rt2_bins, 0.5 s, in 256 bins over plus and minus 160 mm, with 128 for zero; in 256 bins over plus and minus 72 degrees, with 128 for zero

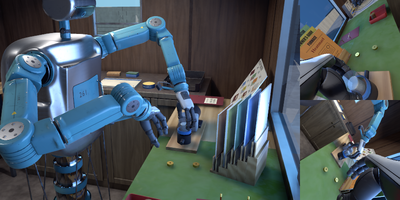R 470 -169 185, 34 15 -93, 0 99 16, 50, tips 15 14 124, 21 79 125, 4 79 125. L 495 147 100, 0 0 -100, -66 75 0, 46, tips 14 -16 124, 21 -78 125, 4 -76 125. Base. Camera 692 -979 602, -28 90 -33, 96 29 -2

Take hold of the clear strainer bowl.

0 128 128 128 128 128 128 121 128 128 128 128 128 128 128 128 128 129 128 127 128 128 81 171 128 128 128 128 128 128 128 128 128 128 128 128
